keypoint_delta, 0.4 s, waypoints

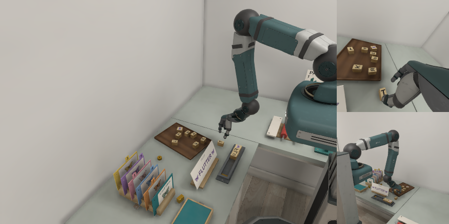R 237 770 962, -26 95 -16, -25 9 96, 26, tips 15 19 124, 15 75 125, 6 44 74. Camera 847, -3 54 84, 100 6 0

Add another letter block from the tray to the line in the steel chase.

R459495466591515574552504541t500500500i500500500m500500500
